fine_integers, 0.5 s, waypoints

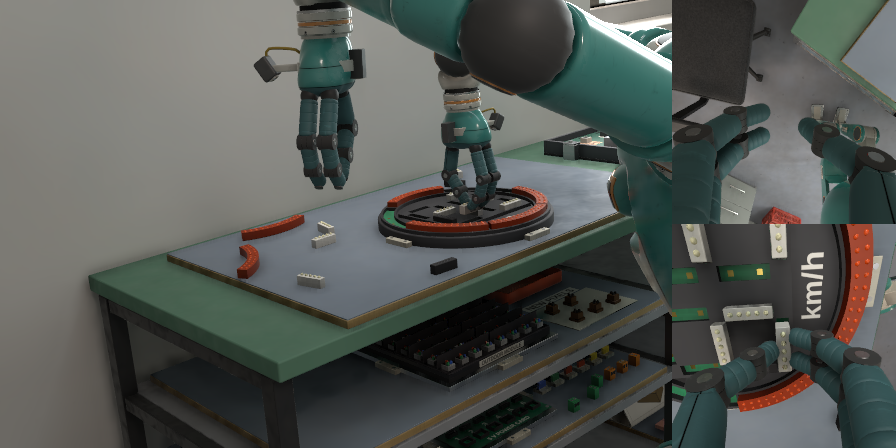R 410 -144 73, -5 4 -100, -86 51 6, 7, tips 0 -12 145, 12 12 147, -12 12 146. L 450 345 239, 1 5 -100, 0 -100 -5, 24, tips 0 21 145, 12 -20 146, -12 -20 146. Base. Camera 85 1278 463, 35 -89 -27, -94 -34 -9
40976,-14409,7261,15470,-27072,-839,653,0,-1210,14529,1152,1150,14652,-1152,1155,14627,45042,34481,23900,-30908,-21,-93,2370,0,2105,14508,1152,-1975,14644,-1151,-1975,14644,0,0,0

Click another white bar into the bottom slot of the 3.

40970,-14194,6195,15411,-26996,-767,0,0,387,13788,1151,-21,14197,-1152,-9,14170,45014,34471,23920,-30905,-18,-98,2337,0,2099,14512,1151,-1994,14644,-1151,-1994,14644,17,2,3
